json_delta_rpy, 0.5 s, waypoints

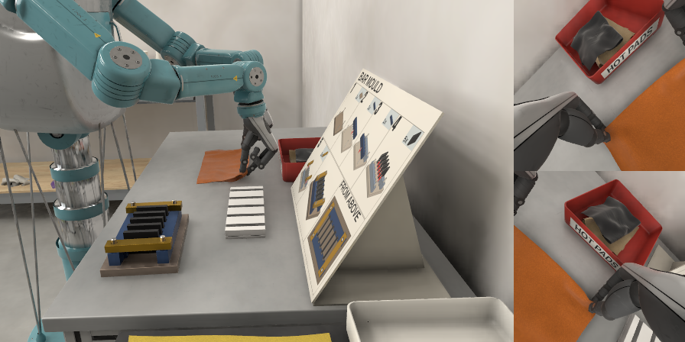R 480 -164 27, -51 0 -86, 86 1 -51, 0, tips 15 40 125, 17 53 126, 6 45 63. L 479 58 28, -51 0 -86, -86 -1 51, 0, tips 15 -40 125, 16 -53 126, 7 -45 63. Base. Camera 508 -1170 383, 0 94 -34, 100 -1 -3

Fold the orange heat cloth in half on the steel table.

{"right": {"position": {"x": 8.9, "y": -0.5, "z": -5.8}, "rotation": {"roll": -0.1, "pitch": 1.2, "yaw": 0.0}, "thumb": {"thumb_x": 3.6, "thumb_y": 33.4, "thumb_z": -16.5}, "index": {"index_x": 6.5, "index_y": -33.9, "index_z": -18.7}, "middle": {"middle_x": 0.0, "middle_y": 0.0, "middle_z": -0.1}}, "left": {"position": {"x": 8.0, "y": -0.8, "z": -6.2}, "rotation": {"roll": -0.2, "pitch": 1.1, "yaw": 0.5}, "thumb": {"thumb_x": 3.7, "thumb_y": -35.0, "thumb_z": -17.8}, "index": {"index_x": 6.9, "index_y": 33.7, "index_z": -18.7}, "middle": {"middle_x": 0.0, "middle_y": 0.2, "middle_z": 0.6}}, "base": {"forward": 0.1, "left": 0.0, "turn_left": 0.0}}
